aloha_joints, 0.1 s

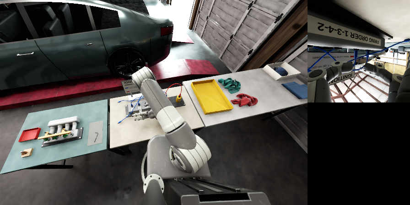R joints -32 70 -18 136 17 -128 -41, 480 238 837, 60 74 -31, -77 63 -1, 25, tips 0 -25 157, 30 125 157, 0 23 160, -30 125 157. Torso joints 798. Base. Camera 10 154 1653, 54 -2 -84, -3 -100 0
[-0.567, 1.230, -0.318, 2.374, 0.301, -2.236, -0.716, 0.17, 0.000, -0.025, 0.157, 0.030, 0.125, 0.157, 0.000, 0.023, 0.160, -0.030, 0.125, 0.157, 0.798, 0.000, 0.000, 0.000]

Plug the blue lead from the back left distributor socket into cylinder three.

[-0.553, 1.234, -0.249, 2.436, 0.334, -2.308, -0.762, 0.16, 0.000, -0.026, 0.157, 0.030, 0.124, 0.157, 0.000, 0.024, 0.160, -0.030, 0.125, 0.157, 0.798, 0.000, 0.000, 0.001]
